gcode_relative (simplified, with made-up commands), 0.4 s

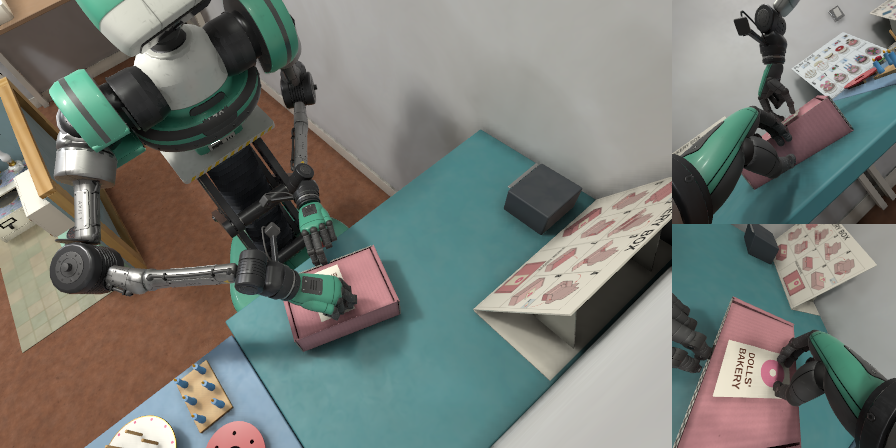R 554 -46 828, 1 3 -100, 63 77 3, 29, tips 12 26 124, 23 69 125, 6 69 125, -10 40 66, -21 39 60. L 429 2 789, 67 -27 -69, -64 27 -72, 20, tips 15 -29 124, 23 -64 125, 6 -64 125, -10 -40 66, -21 -39 59. Camera 921 -145 1633, -53 23 -82, 60 78 -17

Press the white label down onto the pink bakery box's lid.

T1 G91 G1 X-43.9 Y15.2 Z-1.2 A0.0 B0.0 C0.0 S30.8
T1 M100 (thumb) 2.5 -0.1 0.5
T2 G91 G1 X-0.1 Y0.0 Z0.0 A0.0 B0.0 C0.0 S20.1
